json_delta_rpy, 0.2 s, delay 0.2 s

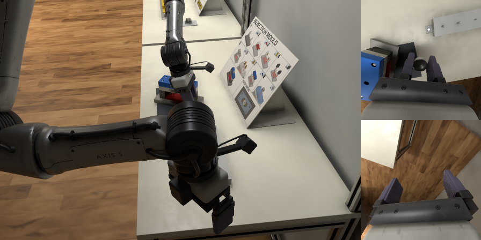R 308 -429 275, 9 4 -100, 71 -70 3, 94. L 235 150 119, 29 -5 -96, -17 -99 0, 30. Base. Camera 327 -777 738, -11 78 -61, 99 11 -4

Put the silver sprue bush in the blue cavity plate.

{"left": {"position": {"x": -16.3, "y": 40.8, "z": 14.1}, "rotation": {"roll": -0.1, "pitch": 0.1, "yaw": 6.1}, "grip": 0.00}}
